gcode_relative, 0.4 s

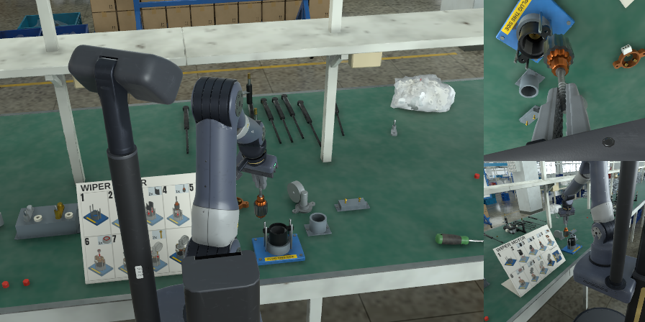R 442 -175 255, 29 -18 -94, 53 85 0, 7. Base. Camera -937 54 1200, 84 -11 -53, -14 -99 -2

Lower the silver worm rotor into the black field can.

G91 G1 X-9.0 Y-48.1 Z-32.2 A0.2 B0.7 C0.0 S0.5
